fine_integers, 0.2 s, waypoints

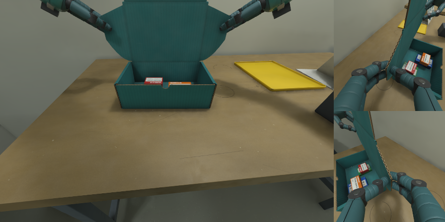R 643 -173 187, 40 72 -57, 88 -48 0, 0, tips 0 -9 145, 12 5 146, -12 9 147. L 641 183 185, 39 -71 -58, -87 -48 0, 0, tips 0 8 144, 12 -5 145, -12 -10 146. Base. Head 0 40. Camera 193 0 235, 76 0 -64, 0 -100 0
64277,-17287,18651,-20889,-12358,-10985,0,0,-910,14506,1152,476,14551,-1151,873,14674,64148,18291,18533,21023,-12375,10845,0,0,839,14441,1152,-526,14531,-1151,-993,14604,0,0,0,35,6997

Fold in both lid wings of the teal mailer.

63264,-17234,18523,-21663,-11334,-11587,0,0,575,13780,1152,-337,14136,-1152,-399,14124,63213,18206,18496,21833,-11294,11445,0,0,-444,13760,1151,327,14054,-1151,182,14114,28,-23,1,9,6997
